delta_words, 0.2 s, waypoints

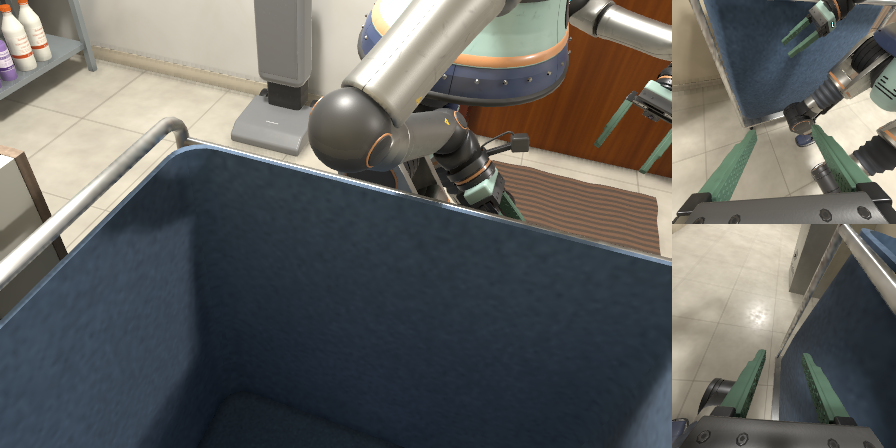R 328 589 593, 65 66 -38, -36 -17 -92, 52. L 561 561 819, -57 63 -53, -76 -18 62, 80. Camera 1276, 3 68 73, 100 -5 0

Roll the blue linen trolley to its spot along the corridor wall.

R up 19 L up 19 tipaway 0
